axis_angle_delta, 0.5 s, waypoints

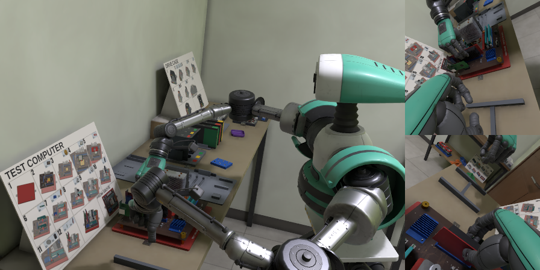R 555 -56 914, 3 6 -100, 21 98 7, 11, tips 16 34 125, 24 60 125, 6 59 126, -10 43 56, -20 38 54. L 526 195 966, 0 0 -100, -18 98 0, 8, tips 17 -31 106, 18 -64 108, 6 -44 74, -10 -40 66, -22 -39 60. Base. Camera 434 1057 1565, -1 -94 -35, -99 -3 10

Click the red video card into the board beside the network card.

right position: 0.0 -0.1 -1.1; rotation: -0.49 0.79 0.37 0.2; gripper: 0.0; thumb: 0.2 2.6 -1.0; index: -0.2 -1.1 -0.4; middle: -0.1 -1.4 -0.7; ring: 0.0 0.0 0.0; little: 0.1 0.0 0.0
left position: 0.0 0.0 0.0; thumb: -0.1 0.0 0.0; index: 0.0 0.0 0.0; middle: 0.0 0.0 0.0; ring: 0.0 0.0 0.0; little: 0.0 0.0 0.0
base: 0.0 0.0 0.0
